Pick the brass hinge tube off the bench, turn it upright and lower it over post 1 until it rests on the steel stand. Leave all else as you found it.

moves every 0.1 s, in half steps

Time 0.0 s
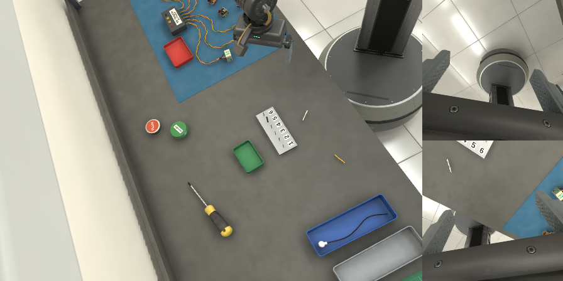C564 R488693384500600500406500535110e485617447 L614693333500600500406500535110e660617376

hold
hold
R499502498500494500500
R500504496498486501500
R503506490497478503500
R504508488497468503500
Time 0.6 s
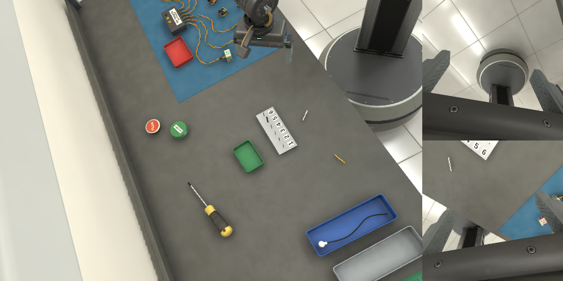C564 R489694382499600499403499525110e486617446 L614693333500600500406500535110e660617376

R505510485496458506500
R505512481496450506500
R506514476494442507500
R507516474495434508500e500510489
R511518472495428508500e499512487
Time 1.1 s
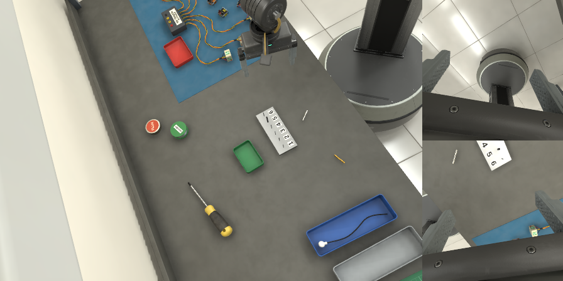C564 R490698377495600494403494476110e487617444 L614693333500600500406500535110e660617376

R514520469494422511500e501510487
R515520466494416513500e504508488
R517520466493412516500
R520520462494408517500
R522522463494406517500
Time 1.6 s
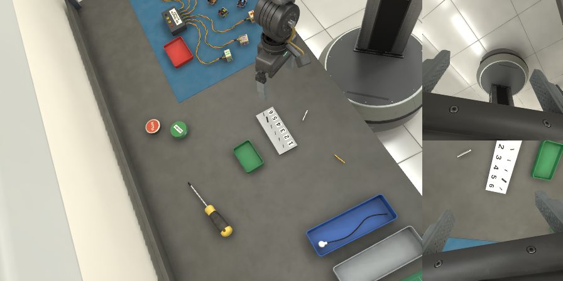C564 R494703368492598484447482417110e488619441 L614693333500600500406500535110e660617376

R524520463495406519500e503512486
R527520464493406522500e499514487
R529520463492408523500e501514487
R529518465492410523500e504510488
R532518466494412524500e506510487
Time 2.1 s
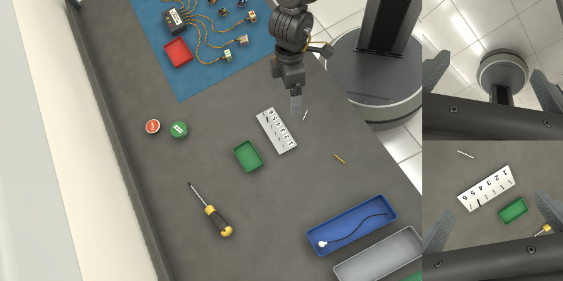C564 R501708359492595471526474407110e489622437 L614693333500600500406500535110e660617376

R533516470494416524500e506508487
R533516470492420524500e505508490
R530512473492426524500e503508492
R529512476492432523500e503510490
R527510481493440520500e502508493
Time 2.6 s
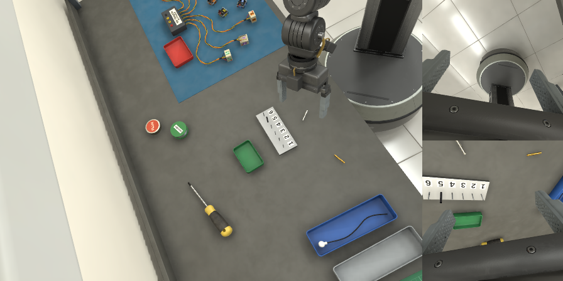C564 R509711352495592461581481445110e491624434 L614693333500600500406500535110e660617376

R525508482493446520500e502506493
R522508485494454517500
R519506488495462515500
R516504492496470512500
R510502494497478508500
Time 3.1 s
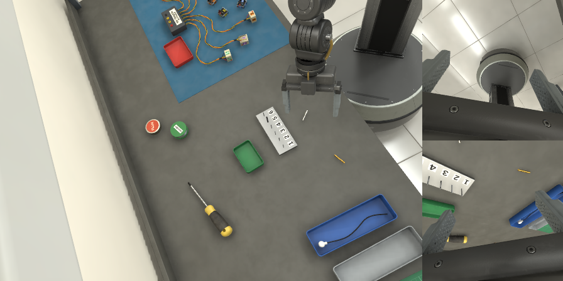C564 R514713349498590456597491477110e492625432 L614693333500600500406500535110e660617376

R507500495498488505500
hold
hold
R500500500
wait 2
R504506494497492499489e484520498
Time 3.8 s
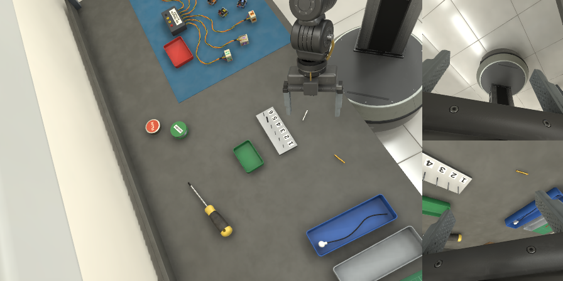C564 R515713349498589455598493481110e493625432 L614693333500600500406500535110e660617376

R509512486497482497477e474538495
R514522475495474498500e469550493
R516526470493468498483e472552489
R520528469490464497500
R521526471490464497489
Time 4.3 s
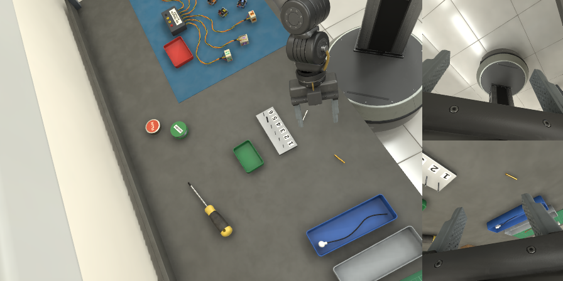C564 R518718343510587452599491504076e486636430 L614693333500600500406500535110e660617376

R520526473489464498500
R518526474489464498489
R516528475486466497500
R517528476486466497488
R514528480484466498500
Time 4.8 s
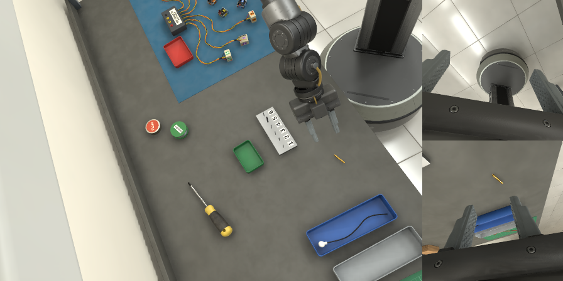C564 R523725336527581449593491534042e484645428 L614693333500600500406500535110e661617376

R514528482485466499500
R512526482482468498500e485552495
R512526482482468498500e486552497
R509524486484472498500e489546498
R506518489487478499500
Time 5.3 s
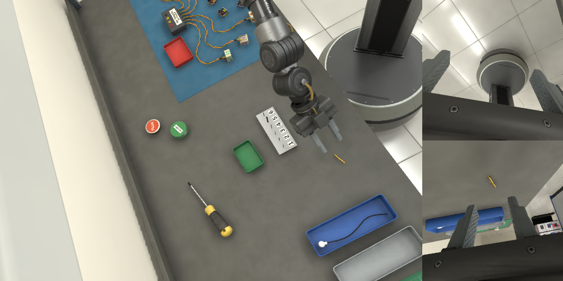C564 R526732332543574448580496560042e481657426 L614693333500600500406500535110e660617376

R506512493489486500500
R505508496494490500500
R504504499496494500500
hold
hold
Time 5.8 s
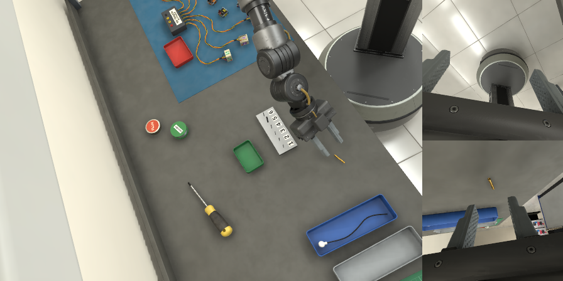C564 R527734331547571447575500567042e481660426 L614693333500600500406500535110e660617376

hold
hold
R506508493
R514518486500498500474
R519532484
R518538485500498500500
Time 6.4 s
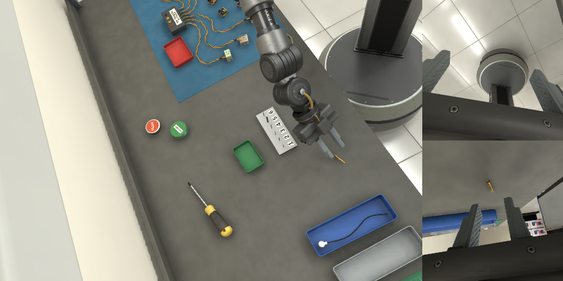C564 R529737329548571448574500567025e483663423 L614693333500600500406500535110e660617376

R511536489500498500500
R504530494
R501520497
R503514501
hold
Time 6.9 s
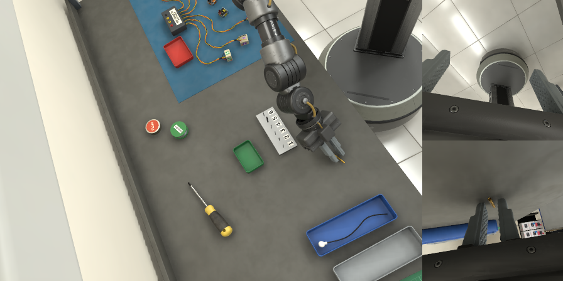C564 R531744327549571448573500568016e485668421 L614693333500600500406500535110e660617376

R500502500
R498502501500498500500
R500502500500498500484
hold
hold
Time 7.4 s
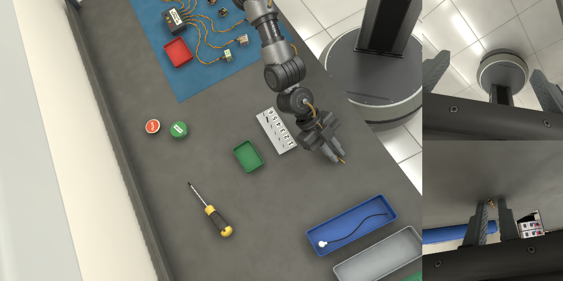C564 R531744327549570449573500569015e485668421 L614693333500600500406500535110e660617376

hold
hold
hold
hold
hold
R498492501
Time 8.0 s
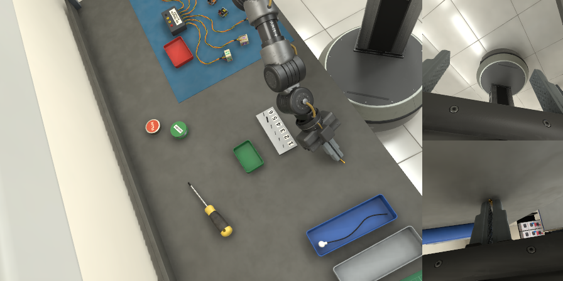C564 R531744327549570449573500569004e485668421 L614693333500600500406500535110e660617376

R496482501
R491466504
R485458506
R481462507
R481472505
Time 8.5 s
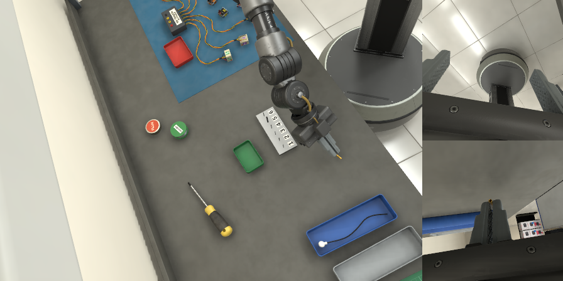C564 R528736328549571449573500569004e483663423 L614693333500600500406500535110e660617376

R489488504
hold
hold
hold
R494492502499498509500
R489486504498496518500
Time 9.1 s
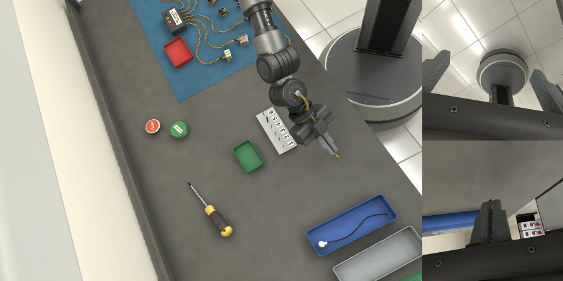C564 R526735329548571449572501569004e483662424 L614693333500600500406500535110e660617376

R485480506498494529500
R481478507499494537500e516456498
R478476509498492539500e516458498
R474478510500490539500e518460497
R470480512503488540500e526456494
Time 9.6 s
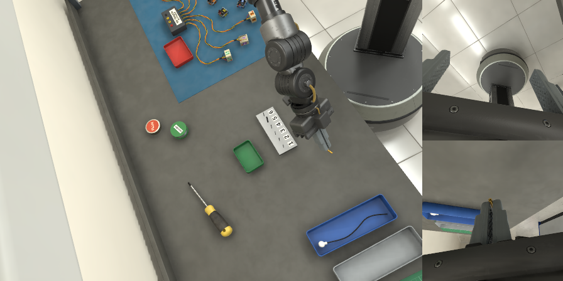C564 R521730331529581450564522573004e486651424 L614693333500600500406500535110e660617376

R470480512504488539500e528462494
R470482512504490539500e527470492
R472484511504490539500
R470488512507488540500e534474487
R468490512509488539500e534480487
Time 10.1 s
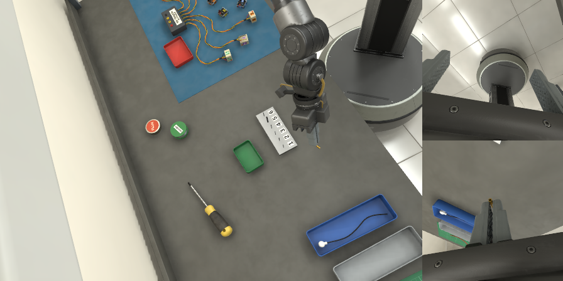C564 R514726333505589454546539580004e493643422 L614693333500600500406500535110e660617376

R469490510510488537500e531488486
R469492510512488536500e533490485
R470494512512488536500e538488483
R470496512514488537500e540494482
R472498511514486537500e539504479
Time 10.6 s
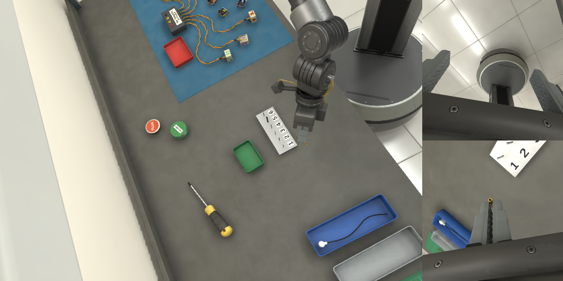C564 R506724336481590462524542588004e501640418 L614693333500600500406500535110e660617376

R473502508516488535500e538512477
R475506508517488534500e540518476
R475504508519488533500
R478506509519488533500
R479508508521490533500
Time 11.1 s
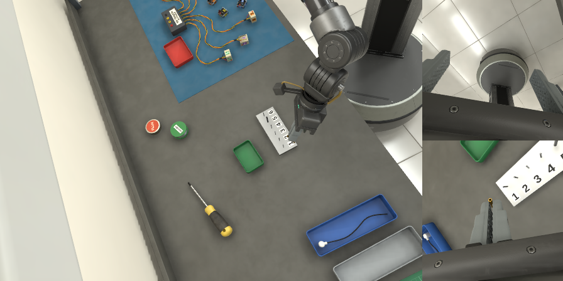C564 R500725338459586471502532595004e512644413 L614693333500600500406500535110e660617376

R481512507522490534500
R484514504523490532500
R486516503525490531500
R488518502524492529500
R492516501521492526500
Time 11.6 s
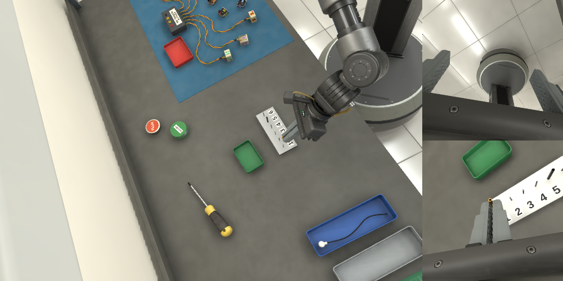C564 R496729339438577484488511599004e529653406 L614693333500600500406500535110e660617376

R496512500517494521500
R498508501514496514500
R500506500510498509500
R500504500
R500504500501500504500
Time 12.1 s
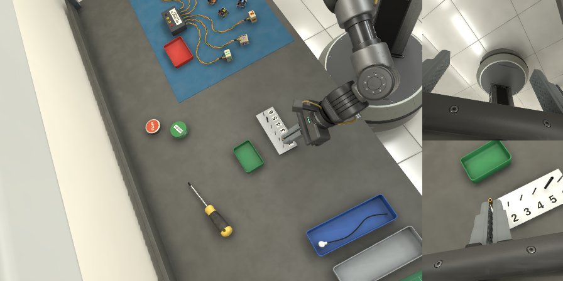C564 R495731339430571489484499599004e538663403 L614693333500600500406500535110e660617376

R498500501
hold
hold
hold
R500500500497500510500
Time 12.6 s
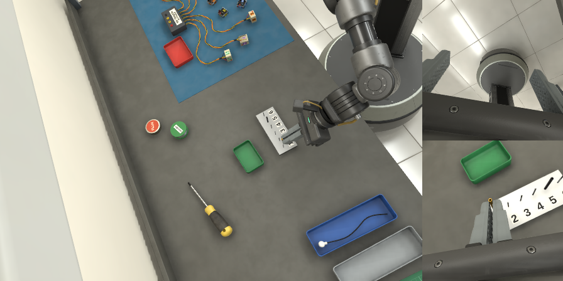C564 R495731339429570489484499599004e538663403 L614693333500600500406500535110e660617376

R497498499495500519500
R500500500495498521500
R500500500496498519500
R500502500498500511500
hold
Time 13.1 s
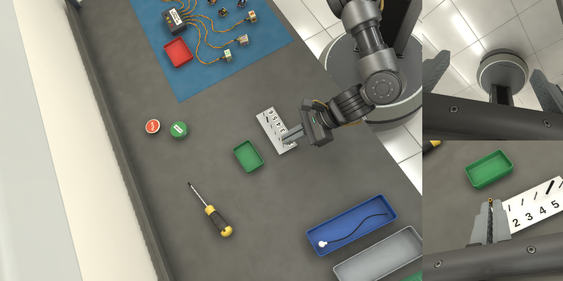C564 R495731339420559487483500599004e541668403 L614693333500600500406500535110e660617376

hold
hold
R501504502
R501506502
R500508500
R500506500
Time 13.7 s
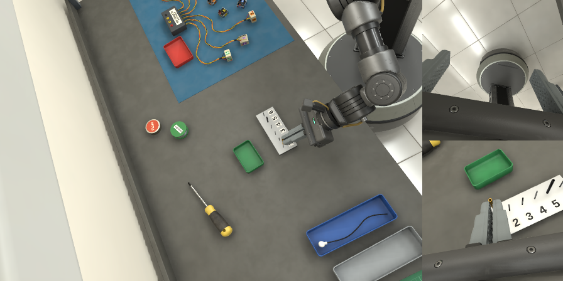C564 R495732339420559487484500599004e541669403 L614693333500600500406500535110e660617376

R500506500501500502500
R500504500
R500504500
R500504500
hold
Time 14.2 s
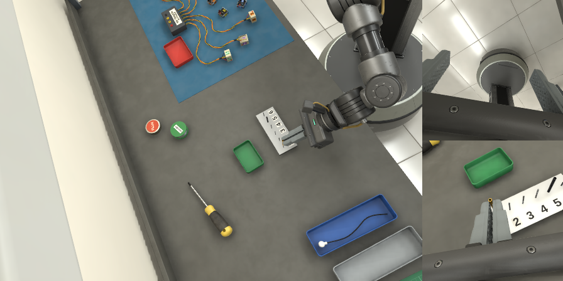C564 R495733338420558487484500599004e542672403 L614693333500600500406500535110e660617376

hold
hold
R501506502
R499510503
R498516501
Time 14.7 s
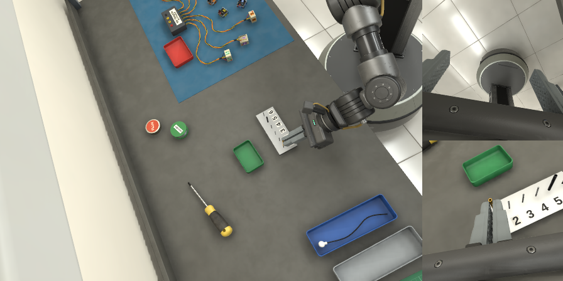C564 R495735339420558487483500599004e542672403 L614693333500600500406500535110e660617376

R500516500
R500516500
R500514500
R500512500
R500508500
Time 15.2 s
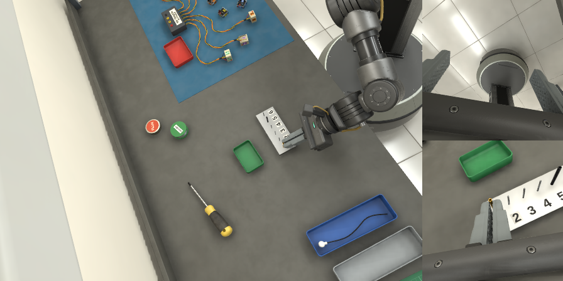C564 R495739338420558487484500599004e543676403 L614693333500600500406500535110e660617376

R500504500
hold
hold
R500502500499500498511
hold
R500502500500500500500
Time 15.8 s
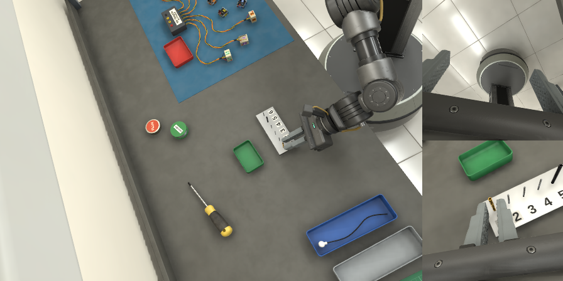C564 R495739338420559487484500599015e542677403 L614693333500600500406500535110e660617376

hold
R503494501
R505486502
R507472502
R507454502
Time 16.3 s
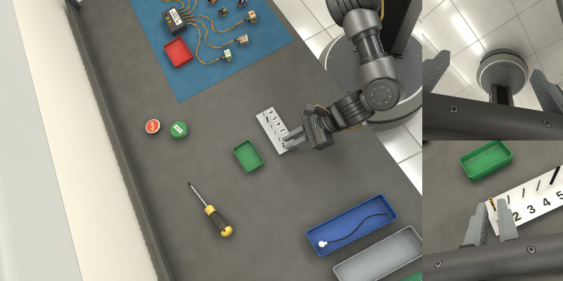C564 R496737339420558487483500599015e543674403 L614693333500600500406500535110e660617376

R507440502
R505434502
R503442501
R501456502
R500474500
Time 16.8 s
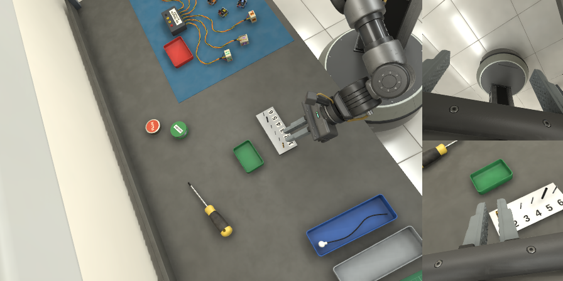C564 R497723339420558487483500599015e542663403 L614693333500600500406500535110e660617376

hold
hold
hold
hold
hold
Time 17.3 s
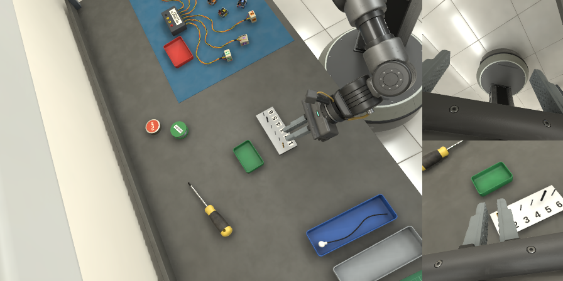C564 R497722339420558487484500599015e542662403 L614693333500600500406500535110e660617376

hold
hold
hold
hold
hold
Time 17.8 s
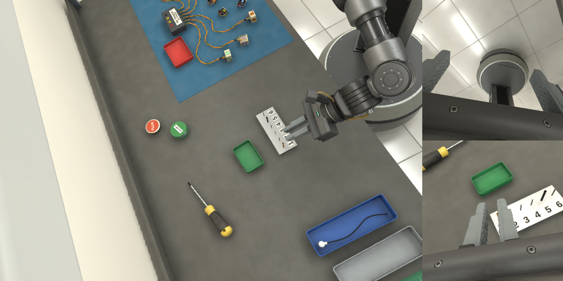C564 R497722339420558487484500599015e542662403 L614693333500600500406500535110e660617376

done
